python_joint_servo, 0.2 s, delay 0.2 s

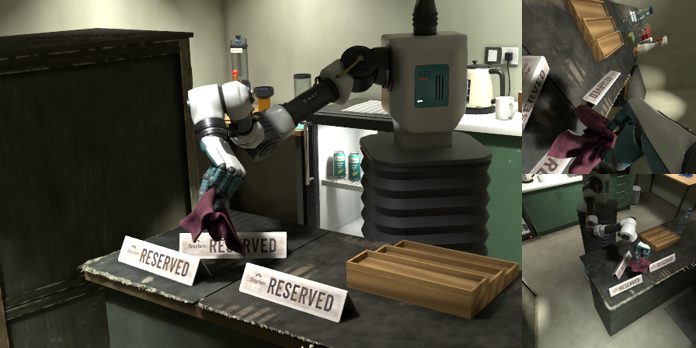R joints 35 56 85 65 -86 -64, 515 -554 152, 27 -39 -88, 62 77 -15, 13, tips 10 17 124, 18 46 124, 6 45 63, -10 43 56, -22 42 51. Torso joints 441. Base. Camera 1939 -468 600, -97 1 -26, 2 100 -5
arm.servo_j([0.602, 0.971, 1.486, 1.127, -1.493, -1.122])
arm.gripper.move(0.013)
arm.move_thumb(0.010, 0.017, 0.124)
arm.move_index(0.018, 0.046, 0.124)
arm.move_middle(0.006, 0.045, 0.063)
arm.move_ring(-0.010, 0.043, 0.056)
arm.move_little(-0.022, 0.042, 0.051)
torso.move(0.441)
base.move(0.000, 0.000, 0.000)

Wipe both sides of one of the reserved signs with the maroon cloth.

arm.servo_j([0.651, 0.911, 1.431, 0.850, -1.528, -0.905])
arm.gripper.move(0.000)
arm.move_thumb(0.016, 0.036, 0.120)
arm.move_index(0.020, 0.030, 0.116)
arm.move_ring(-0.011, 0.043, 0.055)
arm.move_little(-0.021, 0.041, 0.052)
